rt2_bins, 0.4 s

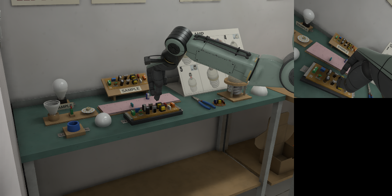R 452 -271 98, 3 -8 -100, 34 -94 9, 6, tips 19 38 149, 21 74 150, 8 52 89, -13 48 80. Base. Camera 482 715 472, 0 -93 -37, -100 0 1

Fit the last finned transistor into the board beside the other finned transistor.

0 127 123 132 121 139 149 235 128 126 128 128 131 128 128 128 128 128 128 128 128 128 128
